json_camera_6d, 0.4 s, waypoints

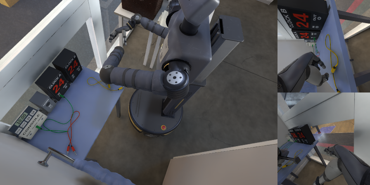R -156 -377 1215, -22 96 18, -98 -22 0, 96, tips 15 -12 123, 21 106 124, 4 106 125, -13 107 122, -28 104 102. L -210 -70 1119, 13 92 36, 96 -21 19, 6, tips 16 -31 123, 16 -62 124, 6 -43 73, -10 -40 65, -21 -39 59. Base. Camera 1052, 9 -41 -91
{"right": {"position": [-0.156, -0.377, 1.215], "rotation": [-0.044, 0.177, -0.983, -0.975, -0.221, 0.004], "gripper": 0.096, "thumb": [0.015, -0.012, 0.123], "index": [0.021, 0.106, 0.124], "middle": [0.004, 0.106, 0.125], "ring": [-0.013, 0.107, 0.122], "little": [-0.028, 0.104, 0.102]}, "left": {"position": [-0.210, -0.070, 1.119], "rotation": [-0.252, -0.324, 0.912, 0.960, -0.206, 0.192], "gripper": 0.006, "thumb": [0.016, -0.031, 0.123], "index": [0.016, -0.062, 0.124], "middle": [0.006, -0.043, 0.073], "ring": [-0.010, -0.040, 0.065], "little": [-0.021, -0.039, 0.059]}, "base": [0.000, 0.000, 0.000]}

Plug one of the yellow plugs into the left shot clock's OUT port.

{"right": {"position": [-0.156, -0.377, 1.215], "rotation": [-0.044, 0.177, -0.983, -0.975, -0.222, 0.003], "gripper": 0.096, "thumb": [0.015, -0.012, 0.123], "index": [0.021, 0.106, 0.124], "middle": [0.004, 0.106, 0.125], "ring": [-0.013, 0.107, 0.122], "little": [-0.028, 0.104, 0.102]}, "left": {"position": [-0.211, -0.056, 1.153], "rotation": [-0.251, -0.324, 0.912, 0.960, -0.204, 0.192], "gripper": 0.011, "thumb": [0.014, -0.028, 0.124], "index": [0.015, -0.065, 0.125], "middle": [0.006, -0.043, 0.074], "ring": [-0.010, -0.040, 0.066], "little": [-0.021, -0.039, 0.060]}, "base": [0.000, 0.000, 0.000]}
